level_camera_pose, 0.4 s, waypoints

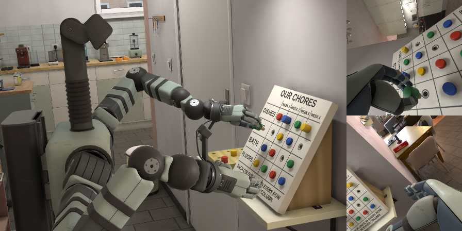R 123 362 992, 21 18 96, 86 43 -27, 81, tips 13 -10 103, 18 89 104, 3 90 105, -11 90 102. L 240 374 1462, 84 50 22, -47 45 76, 16, tips 13 -24 104, 20 -53 105, 6 -54 105, -8 -36 47. Base. Camera 585, -1 22 98, 100 6 0
R531591498521518596586543473081t500500500i500500500m500500500r500500500 L560593615584550522453545576016t500500500i500500500m500500500r500500500 B500500500

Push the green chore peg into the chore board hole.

L564595614584550521454545577002t502484495i498508498m500508497
